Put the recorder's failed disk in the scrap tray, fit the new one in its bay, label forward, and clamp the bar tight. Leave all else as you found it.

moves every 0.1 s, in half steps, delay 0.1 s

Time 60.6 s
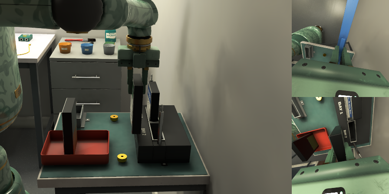C523 R498588462499600500600501510026e469522397 L494577559500600500599500510011e429542583

R558494507
R538496505
R519504503
R504512501
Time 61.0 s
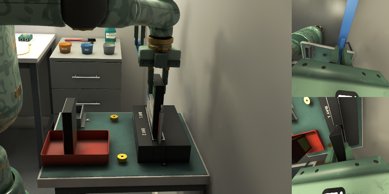C523 R511588464500600500600500510026e469523406 L494577559500600500599500510011e429542583

R497516500
R499516499
R499510499
R497506500
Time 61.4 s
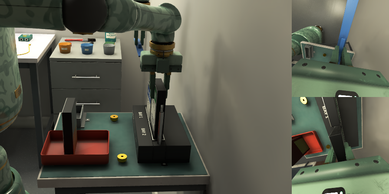C523 R512592464500600500600500510026e469525407 L494577559500600500599500510011e429542583

R497504500
hold
hold
hold
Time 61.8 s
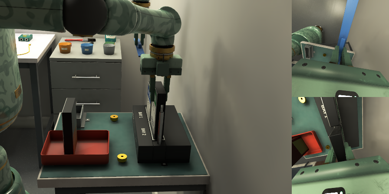C523 R512594464500600499600500510026e469526407 L494577559500600500599500510011e429542583

R497508500
R499524501
R497536503
R497536503
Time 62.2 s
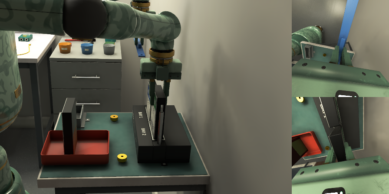C523 R512598464500600499600500510026e469528408 L494577559500600500599500510011e429542583

R496528502
R497518503
R497512503
R497508503
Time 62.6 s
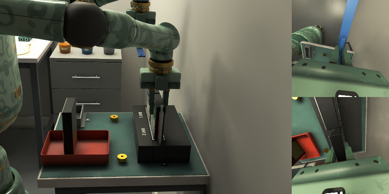C523 R512605463500600499600500510026e469532409 L494577559500600500599500510011e429542583

hold
hold
R497508503500500500529
hold
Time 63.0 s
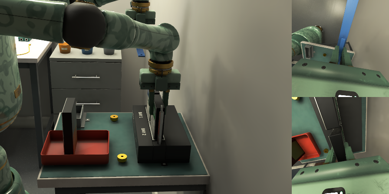C523 R512605463500600500600500510026e469533409 L494577559500600500599500510011e429542583

hold
hold
R497496497
R499486499
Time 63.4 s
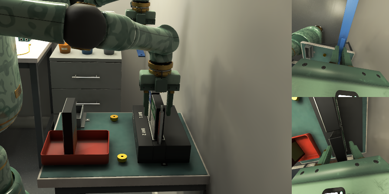C523 R512606464500600500600500510055e469533409 L494577559500600500599500511011e429542583

R500470500
R500450500
R499434499 L498498496
R499428499 L502498480
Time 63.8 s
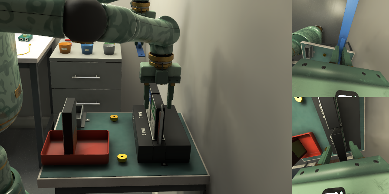C523 R512598464500600500600500510055e469530408 L494577559500600500599500511011e429542583

R497432497500498500500 L507498460
R488444486500478500500 L511500434
R475460477500452500500e498476460 L516500414
R463480466500432503500 L518500400
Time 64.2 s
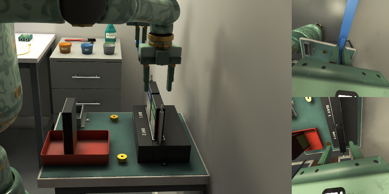C523 R510585462501600500598499521055e469521405 L496578549500600500599500511011e432542580

R457494461500422503497 L518500397
R456502460499416501500 L518502397
R454502461499414501500 L519500399
R454502461500416503500 L519502399e541504429
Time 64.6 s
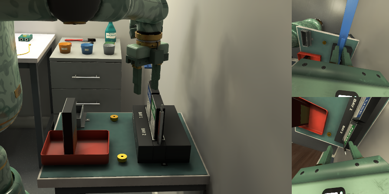C523 R502584455501600500570500572052e468518393 L500578527500600500599500511011e442541568

R453504460500416503500 L518502397
R454516461500416500500 L518500397
R456532462500420500500 L518500400
R466562472500438503500 L517502399
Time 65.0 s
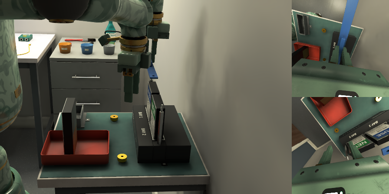C523 R492587446501600500515500599052e465515383 L505579505499600500599501511011e450540552

R478588483500462503500 L518504400
R488600492500482500500 L518506406500500497500
R494600497 L516508414
R497594500 L510510439
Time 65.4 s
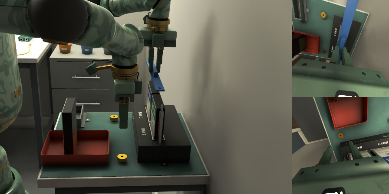C523 R488605443500600500490500599052e465523379 L509581484500600500599500511011e455539533

R499584501 L507512466
R499562501500500500500 L504510487
R499540501
R500518500
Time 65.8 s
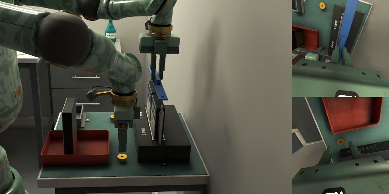C523 R488621443500600500490500599052e466534383 L510583477500600500599500511011e455539523

hold
hold
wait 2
L499506499
L499512499
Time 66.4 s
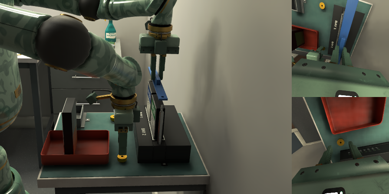C523 R488623443500600500490500599052e465536383 L510583477500600500599500511011e455539524

L499516501
L499518501
L499518501
L499516499
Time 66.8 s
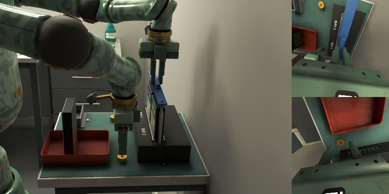C523 R488623443500600500490500599052e465536383 L510587477500600500599500511011e455541523

L500516500
L499516499
L497516500
L497512500
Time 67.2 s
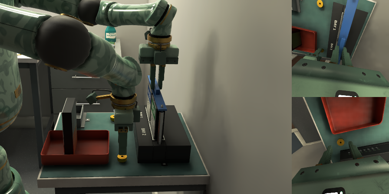C523 R488623443500600500490500599052e465535383 L510591477500600499599500511011e454543523

L499510501
L500506500
hold
hold
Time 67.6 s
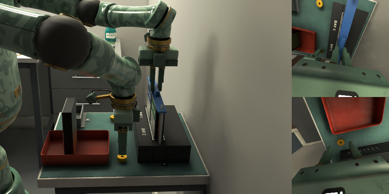C523 R488623443500600500490500599052e465535383 L510592477500600500599500511011e454544523

L500508500500500500524
hold
hold
hold
